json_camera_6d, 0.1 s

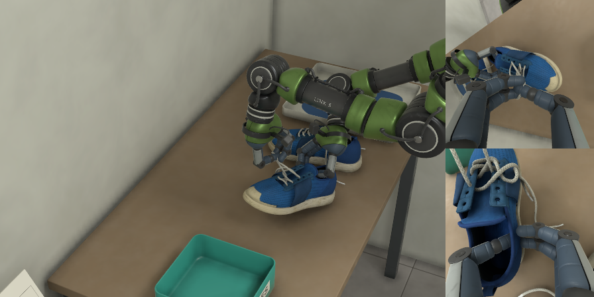R 206 69 1863, -58 80 17, -48 -50 72, 1, tips 0 -13 125, 12 4 126, -12 6 130. L 128 24 1705, 36 59 73, -69 69 -22, 0, tips 0 -1 129, 12 -1 131, -12 -1 133. Base. Camera 1213, -1 -81 -59
{"right": {"position": [0.206, 0.069, 1.863], "rotation": [-0.661, -0.337, -0.670, -0.477, -0.500, 0.723], "gripper": 0.001, "thumb": [0.000, -0.013, 0.125], "index": [0.012, 0.004, 0.126], "middle": [-0.012, 0.006, 0.130]}, "left": {"position": [0.128, 0.024, 1.705], "rotation": [0.628, 0.423, -0.653, -0.690, 0.690, -0.216], "gripper": 0.000, "thumb": [0.000, -0.001, 0.129], "index": [0.012, -0.001, 0.131], "middle": [-0.012, -0.001, 0.133]}, "base": [0.000, 0.000, 0.000]}

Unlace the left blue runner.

{"right": {"position": [0.216, 0.084, 1.873], "rotation": [-0.652, -0.326, -0.684, -0.482, -0.519, 0.706], "gripper": 0.000, "thumb": [0.000, 0.000, 0.118], "index": [0.012, -0.005, 0.124], "middle": [-0.012, -0.004, 0.123]}, "left": {"position": [0.119, 0.017, 1.699], "rotation": [0.634, 0.434, -0.640, -0.693, 0.687, -0.220], "gripper": 0.000, "thumb": [0.000, -0.014, 0.116], "index": [0.012, 0.011, 0.122], "middle": [-0.012, 0.012, 0.122]}, "base": [0.000, 0.000, 0.000]}
